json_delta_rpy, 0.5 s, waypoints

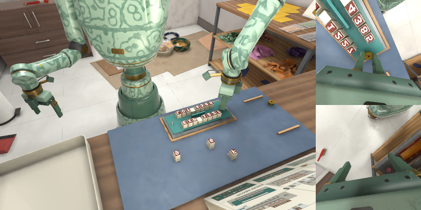R 365 -303 2, 0 0 -100, 0 100 0, 110. L 240 464 57, 0 1 -100, -97 23 0, 22. Base. Camera 829 348 585, -70 -19 -69, -22 97 -5

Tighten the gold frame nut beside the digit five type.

{"right": {"position": {"x": 0.0, "y": -0.4, "z": -0.1}}, "left": {"position": {"x": -0.3, "y": -3.1, "z": -0.5}, "rotation": {"roll": -0.4, "pitch": -0.3, "yaw": -65.0}, "grip": 0.15}}
